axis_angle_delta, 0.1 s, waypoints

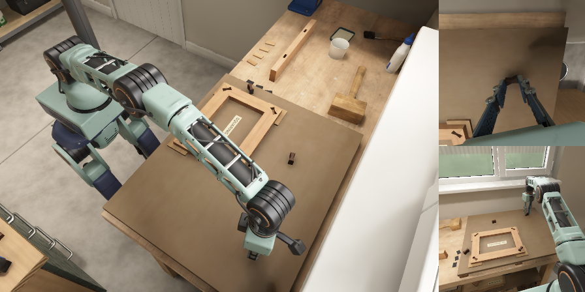R 714 -106 82, 0 0 -100, 25 -97 0, 31. Base. Camera 754 -329 864, -31 46 -83, 83 55 0

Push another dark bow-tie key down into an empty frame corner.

position: -0.3 0.3 3.1; rotation: 0.03 0.33 0.94 0.4; gripper: 1.9
base: 0.0 0.0 0.0
